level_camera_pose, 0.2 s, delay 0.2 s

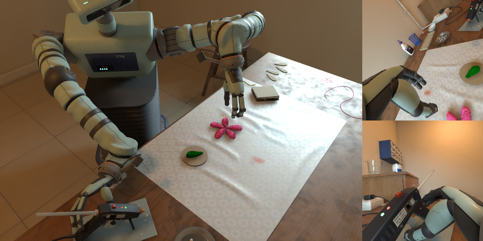R -197 608 332, 21 46 -86, -81 -42 -42, 63, tips 13 2 105, 18 77 105, 4 78 105. L 141 512 632, 0 100 0, -29 0 96, 43, tips 13 -11 104, 18 -67 105, 3 -68 105. Camera 650, 0 66 75, 100 0 0
R451652333521546414419458458063t500500500i500500500m500500500 L535628408500600500471500596043t500500500i500500500m500500500

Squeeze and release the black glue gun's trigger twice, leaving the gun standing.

R451652333521546414419458458065t500499500m500501500 Li500501500
